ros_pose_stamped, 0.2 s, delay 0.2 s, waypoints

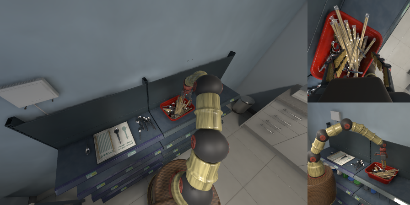R 673 -276 167, 2 -11 -99, -66 -75 7, 87. Base. Camera 57 173 957, 65 -13 -75, -20 -98 0
pose: {position: {x: 0.6728, y: -0.2756, z: 0.1669}, orientation: {x: 0.934, y: -0.352, z: 0.030, w: 0.050}}
gripper: {position: 0.0868}
base: {forward: 0.0000, left: 0.0000, turn_left: 0.000}

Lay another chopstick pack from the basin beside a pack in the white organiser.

pose: {position: {x: 0.6836, y: -0.2695, z: 0.1517}, orientation: {x: 0.863, y: -0.496, z: 0.047, w: 0.080}}
gripper: {position: 0.0288}
base: {forward: 0.0003, left: -0.0011, turn_left: 0.000}
